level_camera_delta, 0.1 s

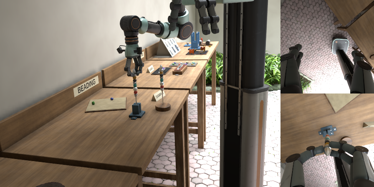R -47 309 1344, 0 100 0, 51 0 86, 10, tips 0 -16 130, 12 12 130, -12 10 130. L 109 53 704, 0 100 0, -44 0 90, 126, tips 0 75 145, 12 -74 147, -12 -74 147. Base. Camera 501, -2 28 96, 100 7 0

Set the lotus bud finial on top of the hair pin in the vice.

R500502501500476500507t500496500i500504500m500505500 L500500500 B500500500
